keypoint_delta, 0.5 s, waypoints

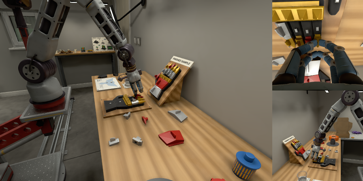R 12 348 723, 25 96 13, -34 -4 94, 0, tips 19 -6 146, 18 9 146, -18 4 146, -18 -5 145. Base. Camera 409, 0 43 91, 100 0 0

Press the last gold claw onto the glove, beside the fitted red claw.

R500517501499499499499500499t500531479i499455466m500459466r500539469 B500501500
